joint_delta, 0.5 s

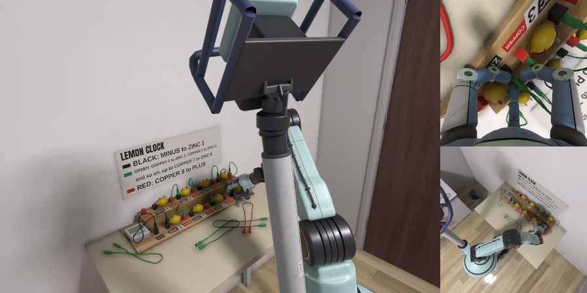R joints 35 35 104 95 47 -135, 558 -211 38, 72 31 -62, 58 22 79, 21, tips 0 -14 128, 17 10 132, -18 12 132. Torso joints 195. Base. Camera -300 563 697, 72 -60 -34, -65 -76 -4

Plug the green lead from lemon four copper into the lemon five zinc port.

R501498496490503507506t500489507i499500501m501499501
